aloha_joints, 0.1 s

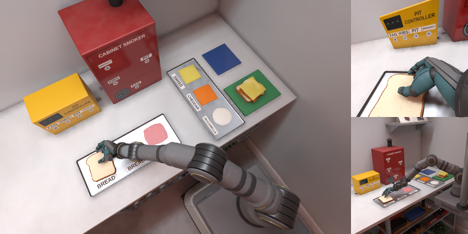R joints -31 57 7 81 -25 -13 91, 548 428 23, -1 83 -56, 97 -12 -19, 26, tips 13 13 105, 13 66 105, 5 37 62. Torso joints 526. Base. Camera 229 239 871, 32 -20 -93, -53 -85 -1
[-0.537, 0.992, 0.124, 1.405, -0.444, -0.232, 1.592, 0.33, 0.013, 0.013, 0.105, 0.013, 0.066, 0.105, 0.005, 0.037, 0.062, 0.526, 0.000, 0.000, 0.000]

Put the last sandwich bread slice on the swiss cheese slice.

[-0.547, 1.001, 0.111, 1.401, -0.439, -0.240, 1.598, 0.33, 0.013, 0.013, 0.104, 0.013, 0.067, 0.105, 0.005, 0.037, 0.062, 0.526, 0.000, 0.000, 0.000]
